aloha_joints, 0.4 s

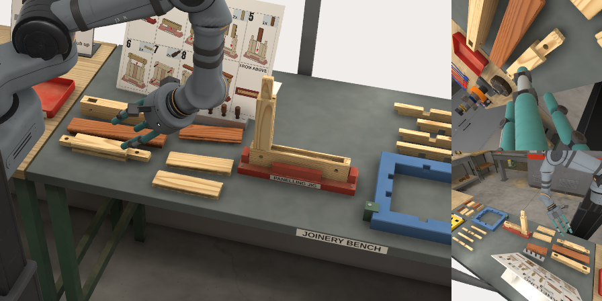R joints 36 36 63 119 21 53 -116, 339 -173 910, 22 70 -68, -1 -70 -72, 54. Torso joints 868. Base. Camera -831 -689 1914, 75 18 -64, 25 -97 3
[0.635, 0.634, 1.096, 2.074, 0.372, 0.930, -2.032, 0.42, 0.868, 0.000, 0.000, 0.000]

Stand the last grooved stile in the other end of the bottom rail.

[0.507, 0.503, 1.199, 1.986, 0.368, 0.927, -1.866, 0.42, 0.868, 0.000, 0.000, 0.000]
